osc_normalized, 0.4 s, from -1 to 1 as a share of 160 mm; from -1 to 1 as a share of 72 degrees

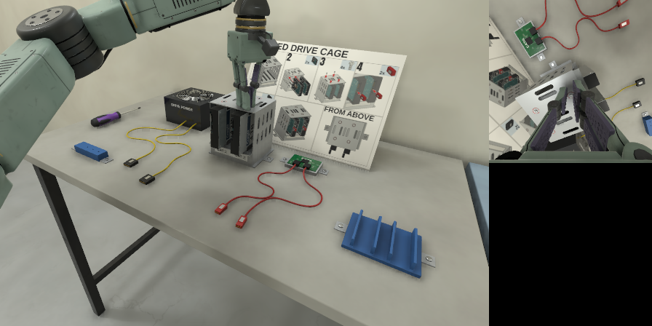R 785 -93 165, 0 0 -100, -84 55 0, 11. Base. Camera 202 -330 368, 80 32 -51, 40 -92 4

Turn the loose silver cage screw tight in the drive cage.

[0.020, -0.004, 0.020, 0.001, 0.002, 0.433, 0.80, 0.000, 0.000, 0.000]
